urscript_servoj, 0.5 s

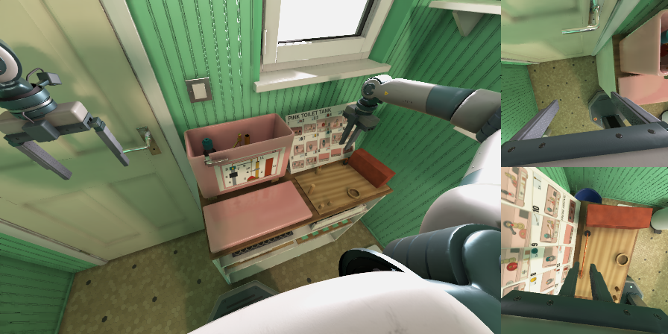R joints 100 76 -109 83 -86 81 -84, 539 -644 963, 0 1 -100, -100 0 0, 26. L joints 105 49 -89 110 -77 98 -118, 553 261 1135, 0 0 -100, 0 -100 0, 128. Torso joints 748. Base. Head -20 48. Camera 129 -29 1471, 63 -23 -75, -34 -94 0
servoj([1.7466, 1.3300, -1.9084, 1.4488, -1.4990, 1.4104, -1.4641]) # right
rq_move(204) # right
servoj([1.8325, 0.8557, -1.5612, 1.9205, -1.3380, 1.7041, -2.0591]) # left
rq_move(0) # left
set_torso([0.748])
set_base([0.000, 0.000, 0.0000])
set_head([-0.3476, 0.8382])

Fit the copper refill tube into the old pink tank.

servoj([1.5747, 1.2947, -1.9340, 1.3971, -1.5012, 1.2133, -1.4830]) # right
servoj([1.8330, 0.8564, -1.5612, 1.9218, -1.3376, 1.7046, -2.0584]) # left
set_base([0.000, 0.000, -0.0005])
